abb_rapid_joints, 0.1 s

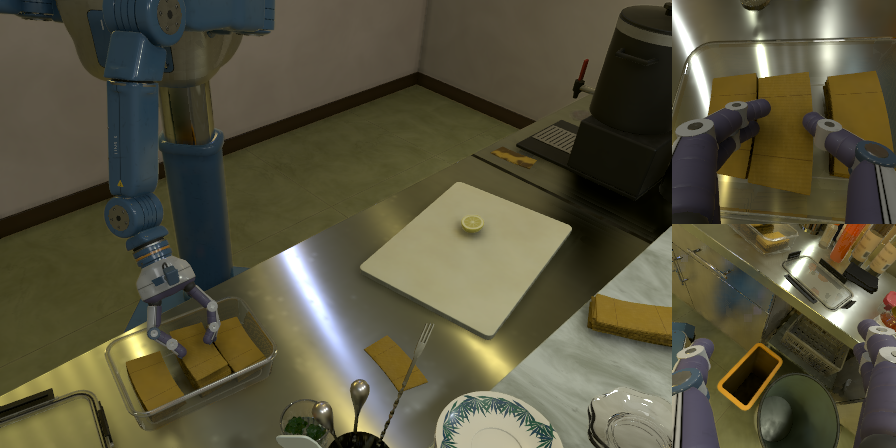R joints 111 37 67 49 -68 -68, 624 -322 165, 29 81 -52, 94 -12 33, 126, tips 0 -75 146, 12 74 147, -12 74 147. L joints 110 -18 88 -91 -32 -131, 648 227 65, 48 49 -73, 62 -78 -12, 34, tips 0 26 145, 12 -20 145, -12 -31 147. Torso joints 838. Camera 1290 490 816, -80 -5 -60, -9 100 4
T_ROB_R: MoveAbsJ [111.2,37.0,67.0,48.9,-67.8,-67.6], vmax, fine, tool0;
T_ROB_R: g_MoveTo 126.1;
T_ROB_R: Set_thumb [0.0,-74.9,145.6];
T_ROB_R: Set_index [11.5,73.6,146.7];
T_ROB_R: Set_middle [-11.5,73.6,146.7];
T_ROB_L: MoveAbsJ [110.4,-17.9,87.8,-91.5,-31.9,-130.6], vmax, fine, tool0;
T_ROB_L: g_MoveTo 34.0;
T_ROB_L: Set_thumb [0.0,25.9,144.9];
T_ROB_L: Set_index [11.5,-19.8,144.8];
T_ROB_L: Set_middle [-11.5,-30.6,147.1];
Set_torso [838.1];

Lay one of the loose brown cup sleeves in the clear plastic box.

T_ROB_L: MoveAbsJ [109.6,-17.7,87.2,-91.9,-32.2,-130.4], vmax, fine, tool0;
T_ROB_L: g_MoveTo 19.2;
T_ROB_L: Set_thumb [0.0,17.4,142.6];
T_ROB_L: Set_index [11.5,-19.3,144.6];
T_ROB_L: Set_middle [-11.5,-19.6,144.6];
